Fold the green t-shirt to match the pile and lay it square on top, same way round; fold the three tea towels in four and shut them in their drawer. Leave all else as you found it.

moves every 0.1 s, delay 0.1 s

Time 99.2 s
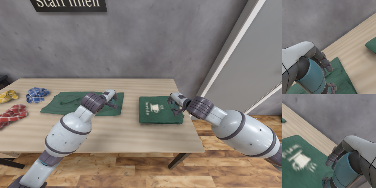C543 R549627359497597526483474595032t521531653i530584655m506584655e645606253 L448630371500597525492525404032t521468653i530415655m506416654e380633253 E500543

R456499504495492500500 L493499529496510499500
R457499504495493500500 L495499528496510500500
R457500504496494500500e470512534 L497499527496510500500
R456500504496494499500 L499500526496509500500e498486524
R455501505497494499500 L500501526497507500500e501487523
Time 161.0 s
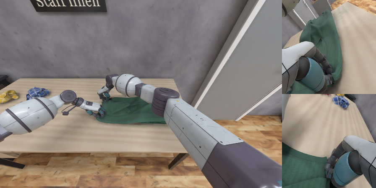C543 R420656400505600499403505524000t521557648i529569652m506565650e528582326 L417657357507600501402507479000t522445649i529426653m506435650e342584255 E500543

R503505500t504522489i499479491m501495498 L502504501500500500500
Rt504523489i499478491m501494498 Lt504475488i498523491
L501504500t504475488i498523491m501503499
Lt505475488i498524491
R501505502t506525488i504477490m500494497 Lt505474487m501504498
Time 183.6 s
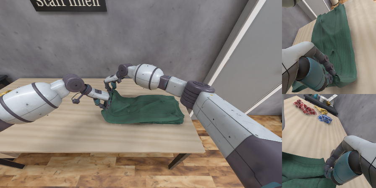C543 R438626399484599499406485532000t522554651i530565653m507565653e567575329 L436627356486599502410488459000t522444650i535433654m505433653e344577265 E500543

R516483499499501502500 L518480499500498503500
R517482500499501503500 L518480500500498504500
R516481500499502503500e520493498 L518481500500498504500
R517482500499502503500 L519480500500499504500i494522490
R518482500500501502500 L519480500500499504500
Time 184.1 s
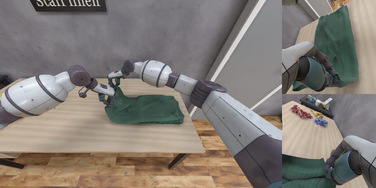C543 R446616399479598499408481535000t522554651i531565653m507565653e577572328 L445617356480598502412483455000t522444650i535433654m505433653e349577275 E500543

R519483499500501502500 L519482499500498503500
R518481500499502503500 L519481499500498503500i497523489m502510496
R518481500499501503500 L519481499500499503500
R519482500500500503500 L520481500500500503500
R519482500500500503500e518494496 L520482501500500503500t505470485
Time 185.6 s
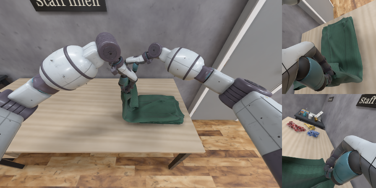C543 R478588398465594499413467537000t522554651i531565653m507565653e607567319 L478588356464593502417469453000t518444650i529432654m506431654e378569309 E500543

R523488500499500503500 L523487500500500504500
R524487500499500504500 L524487500500500504500
R523488500499500504500 L524488500500500504500e523480519
R522490500500500503500 L522489500500500503500e516472516
R519490500500500502500 L519490500501500502500e515477512
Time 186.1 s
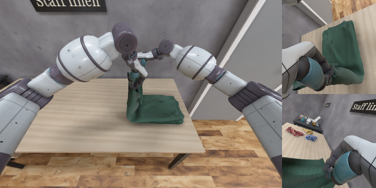C543 R490580398459591499415462538000t522554651i531565653m507565653e615568314 L490581356458591502420463453000t518444650i529432654m506431654e390560319 E500543

R514492500500500502500 L514493500500500502500
R509495500 L509495500
R504500500 L505499500
hold
hold
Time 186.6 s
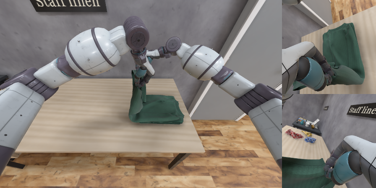C543 R496578398456590499416460537000t522554651i531565653m507565653e617569312 L496578356455590501420461453000t518444650i529432654m506431654e394557322 E500543

R500500500
hold
hold
hold
hold
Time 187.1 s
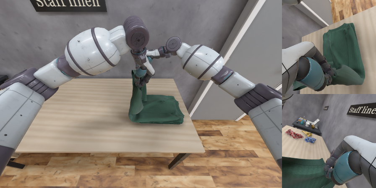C543 R496578399457590499416460537000t522554651i531565653m507565653e617569312 L496578356456590501420461453000t518444650i529432654m506431654e395557322 E500543

hold
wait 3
R505500500500500501500 L505500500500500501500e503493503
R510500500500500502500 L510500500e507487505
R517501500500500502500 L516500500501500502500e510482507
R522501500500500503500 L521501500501500503500e516485509
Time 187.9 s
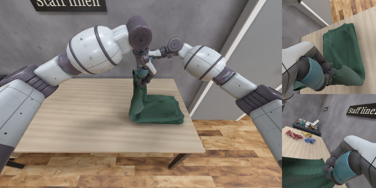C543 R500578399455589499417458537000t522554651i531565653m507565653e620570310 L499578356454589502421460453000t518444650i529432654m506431654e397552324 E500543

R524503499500500504500 L523502499500500503500
R525503500500500504500 L524503500500500503500
R524505500500500503500e513506489 L524504500500500503500
R523504501500500503500e512504489 L524504500500500503500e524486509
R524505500500500503500 L523504500501500504500e522477508
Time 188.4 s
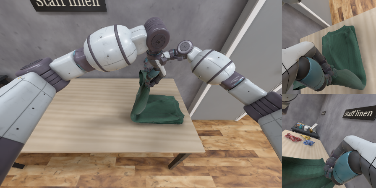C543 R513580398449586499420453537000t522554651i531565653m507565653e627573303 L512580355449586501424455453000t518444650i529432655m506431654e410548329 E500543

R523504500500500504500 L523502500501500503500e523481507
R523507500500500504500 L523506499500500503500e524493507
R522507500500500503500 L522506500500500503500
R522507500500500503500 L521508501500500503500
R522509500500500503500 L521509500501500502500
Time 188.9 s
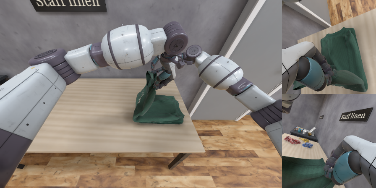C543 R525583398444583499423448537000t522554651i531565653m507565653e631578297 L523583356443582501427451453000t518444650i529432655m506431654e424543333 E500543

R521512500499499503500 L521511500501501502500e522491504
R520513500499499502500 L521512500500501503500e521483503
R521514500500500502500 L520513500500500503500e523489503
R521515500500500503500 L521515500500500502500e523500502
R520518500500500503500 L520517500501500502500e523505502
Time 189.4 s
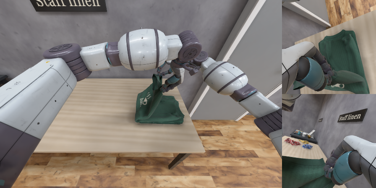C543 R536590398440580498426444537000t522554651i531565653m507565653e634583292 L535590356439579502429447453000t518444650i529431655m506431654e436540335 E500543

R519515501500500503500 L519516501501500502500
R518518500500500502500 L519518499500500502500
R518516500500500502500 L519516499500500503500
R518516500500500502500e503506493 L518516500
R518517500500500503500e503506493 L518517500501500502500
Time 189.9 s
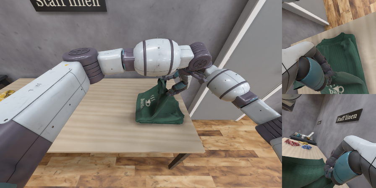C543 R546599399436577499429441537000t522554651i531565653m507565653e636588287 L545599356436576501432444453000t518444650i529431655m506431654e449543335 E500543

R518517500500500503500 L517517500501500503500
R517517500500500502500 L517517500
R517518500500500502500 L517517500500501502500
R516518500500500502500 L516518500500501502500
R516519500500500502500 L516519500500500502500
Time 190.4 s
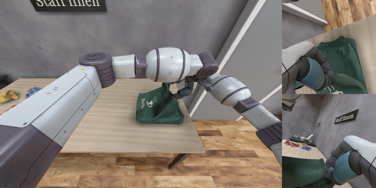C543 R555608399432573499432437537000t522554651i531565653m507565653e636592284 L554608356432573502435441453000t518444650i528431655m506431654e460547334 E500543

R515519500500500502500 L516519500501500502500
R515520500499500503500 L516519500501500503500
R515520500e497506498 L515520499e521514495
R514520500500500502500e497505499 L514521499500501502500
R514520500500500502500e497506499 L513520500500501502500
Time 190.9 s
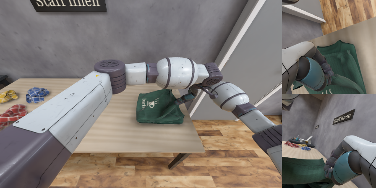C543 R563618399429570499435434537000t522554651i531565653m507565653e634597283 L562618356429570502438438453000t518444650i528431655m506431654e472554332 E500543

R513521500500500503500e495508500 L514520500501500503500
R513520500500500503500 L513520500501500503500
R513520500500500503500 L513520500501500503500
R512521500500500502500 L512521500500500503500
R510520501500500502500 L510520500500501502500e517517492
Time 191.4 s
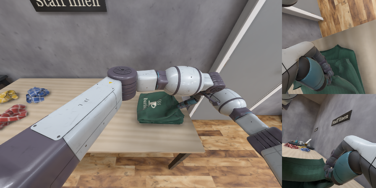C543 R570630398425566499438431537000t522554651i531565653m507565653e631601283 L569629356425566501442434453000t518444650i528431655m506431654e483559328 E500543

R508517500500500502500 L509517500501501502500e512521492
R505513500 L506513500e510517493
R504509500500500501500 L504509500500500501500e507508495
R503503501 L502503500
hold
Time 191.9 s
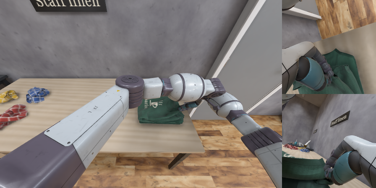C543 R573636399423564499441429537000t522554651i531565653m507565653e628604284 L572636356423564501443433453000t518444650i528431655m506431654e488566325 E500543

R500500500 L500500500
hold
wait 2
R501500499 L501500499
R501501498 L503501498
R501502497 L504502496
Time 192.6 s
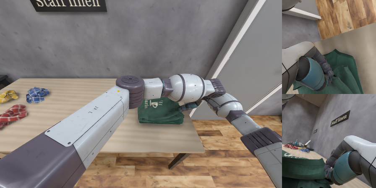C543 R573636398423564499440429537000t522554651i531565653m507565653e628604284 L572636356423564502443433453000t518444650i528431655m506431654e488566325 E500543

R501503497 L505503495
R501503497 L505504494
R501504496 L505505494
R502506496500500501500 L504506495500500501500
R502507497500500503500 L504506496500500502500
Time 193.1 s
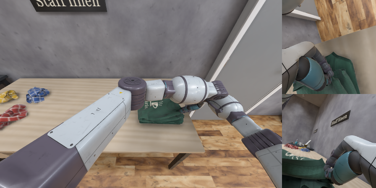C543 R573638397423564499441429537000t522554651i531565653m507565653e629605282 L575638353423564502443433453000t518444650i528431655m506431654e491568324 E500543

R501507498500500504500e492511499 L504506497501500502500
R501507499500500503500e491512499 L504506497501500502500
R500506499500500502500 L502505498
R501503499500500502500 L501503499500500501500
hold
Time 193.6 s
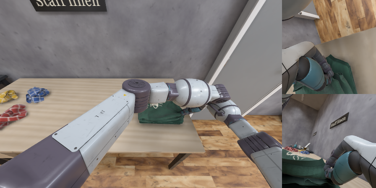C543 R574641395420559499445426537000t522554651i531565653m507565653e625609282 L576640351421561502445431453000t518444650i528431655m506431654e494569322 E500543

hold
L501500500
hold
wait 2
R499499501 L499499499
R498498502t503523489i498484493m500494497 L498498498t506479491i501520492m501510495
